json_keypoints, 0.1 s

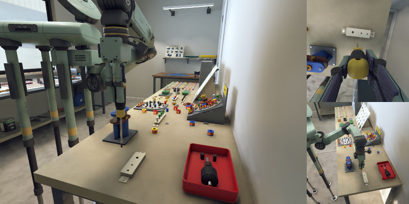R 426 -508 227, 1 -1 -100, -23 -97 1, 31. Base. Camera 509 -975 331, 3 96 -26, 100 -3 1
{"arm": {"points": [425.5, -507.4, 347.1, 432.1, -483.5, 227.0, 420.3, -533.1, 227.3]}, "base": [0.0, 0.0, 0.000]}

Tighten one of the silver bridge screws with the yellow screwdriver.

{"arm": {"points": [414.7, -463.9, 380.1, 416.4, -443.3, 260.1, 412.9, -484.7, 260.2]}, "base": [0.1, -0.1, 0.000]}
